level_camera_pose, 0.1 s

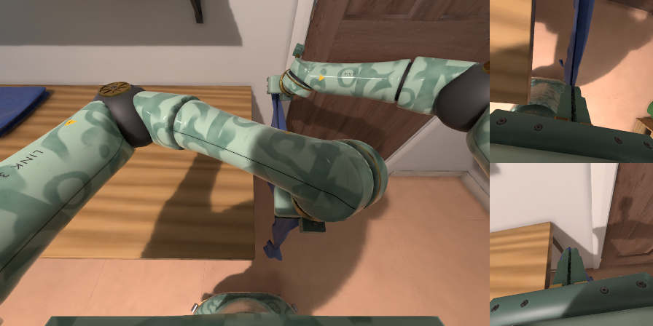R 116 356 578, -10 62 78, 99 4 10, 2. L 114 364 130, 10 98 16, 99 -9 -7, 3. Base. Head 0 54. Camera 1209, 0 81 58, 100 0 0
R529589394490562578599504510002 L529591282510598516599491493003 B500500500 E500500

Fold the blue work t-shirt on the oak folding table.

R529589394489561578599504510000 L529591282510598516599491493002 B503511500 E500499
